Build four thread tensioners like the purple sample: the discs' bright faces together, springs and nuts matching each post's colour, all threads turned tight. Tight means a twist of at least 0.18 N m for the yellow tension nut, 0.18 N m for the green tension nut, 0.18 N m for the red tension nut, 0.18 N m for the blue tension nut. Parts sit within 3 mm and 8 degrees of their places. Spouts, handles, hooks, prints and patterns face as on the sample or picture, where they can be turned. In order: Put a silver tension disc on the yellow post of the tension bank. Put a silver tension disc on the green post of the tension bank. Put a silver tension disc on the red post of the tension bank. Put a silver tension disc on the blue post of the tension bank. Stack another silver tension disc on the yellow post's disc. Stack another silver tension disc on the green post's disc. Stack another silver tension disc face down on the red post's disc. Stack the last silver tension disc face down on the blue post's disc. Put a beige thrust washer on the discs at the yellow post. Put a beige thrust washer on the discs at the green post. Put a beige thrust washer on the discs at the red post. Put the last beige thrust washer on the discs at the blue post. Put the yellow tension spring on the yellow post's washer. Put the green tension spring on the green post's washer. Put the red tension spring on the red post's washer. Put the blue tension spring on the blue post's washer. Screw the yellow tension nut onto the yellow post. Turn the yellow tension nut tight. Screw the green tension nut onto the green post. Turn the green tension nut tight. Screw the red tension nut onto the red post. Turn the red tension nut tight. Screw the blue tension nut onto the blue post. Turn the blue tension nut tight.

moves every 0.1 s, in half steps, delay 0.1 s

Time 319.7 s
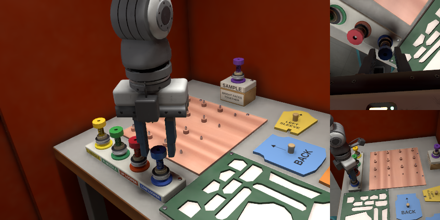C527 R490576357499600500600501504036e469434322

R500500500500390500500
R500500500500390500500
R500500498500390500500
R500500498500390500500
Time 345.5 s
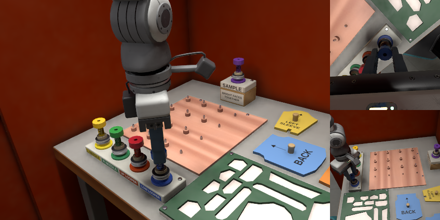C527 R490577357500600500488500401027e470434322

R500498500500604500500
R500498500500604500500
R500498500500606500500
R500498500500606502500
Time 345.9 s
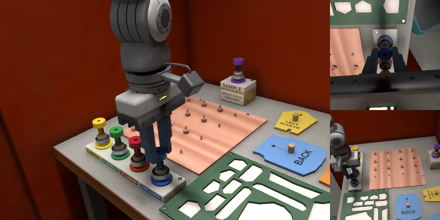C527 R490577357500600499420500439027e470434323

R500498500500606502500
R500498500500604500500
R500498500500604500500
R500498500500606500500
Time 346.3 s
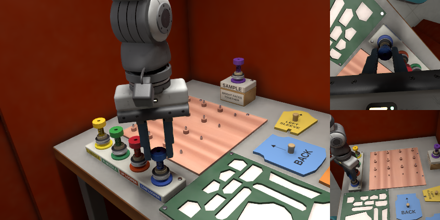C527 R490577357500600499401500514027e470434323

R500498500500606500500
R500498500500606500500
R500498500500604500500
R500498500500604500500
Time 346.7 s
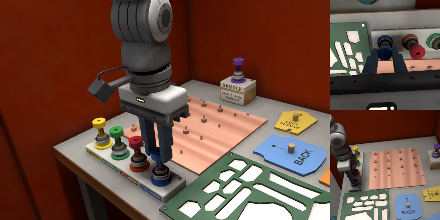C527 R490577357500600499441501581027e470434323

R500498500502606500500
R500498500502606500500
R500498500502604500500
R500498500502604502500
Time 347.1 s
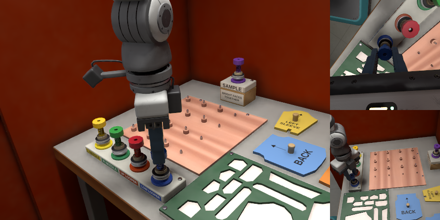C527 R490577357499600499516501599027e470434323

R500498500502606502500
R500498500500602500500
R500498500500584500500
R500498500500564500500
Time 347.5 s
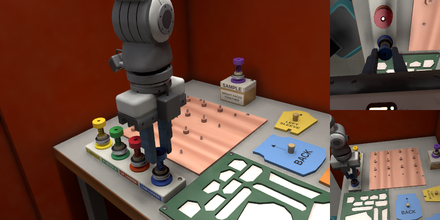C527 R490577357499600500578501563027e470434323

R500498500500546500500
R500498500500532500500
R500498500500518500500
R500498500500508500500
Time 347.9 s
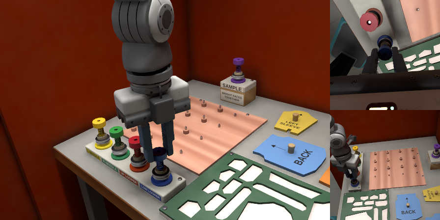C527 R490577357499600500591501542027e470434322

hold
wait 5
R500496500500502500513
hold
hold
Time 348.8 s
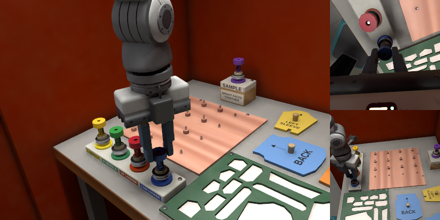C527 R490577357499600500591501541028e470434322

R500498498
hold
hold
R500494500
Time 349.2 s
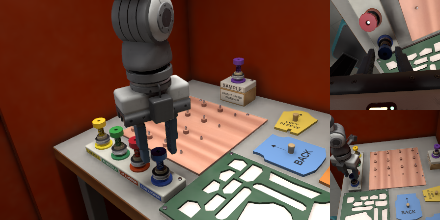C527 R490577357499600500591501541040e470434322

R500482500
R500466500500494500500
R500448498500484500500
R500438500500474500530
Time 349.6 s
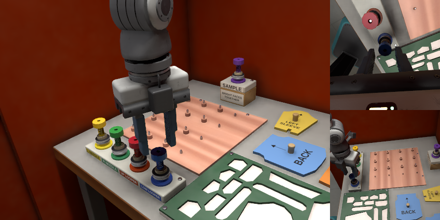C527 R490570357499600500589501546040e467430316

R500434500500466498500
R500434500500464498500
R500434498500464500500
R500444500500468500500
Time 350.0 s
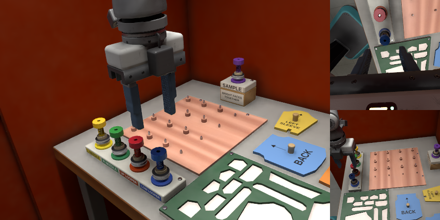C527 R490555357500600500574500568064e460425305

R500460500500478500500
R500478500500488500500
R500490500
R500498500500498500500
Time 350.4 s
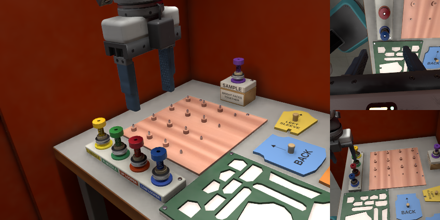C527 R490549357500600500566500575070e457423301

hold
hold
hold
hold
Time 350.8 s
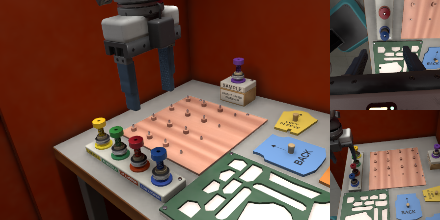C527 R490549357500600500565500576070e457423301

hold
hold
hold
hold
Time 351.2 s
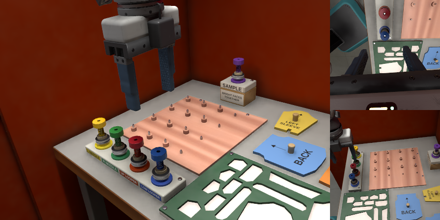C527 R490549357500600500565500576070e457423301

hold
hold
hold
hold
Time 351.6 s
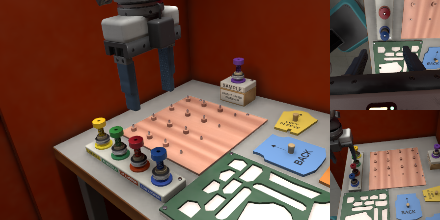C527 R490549357500600500565500576070e457423301

done
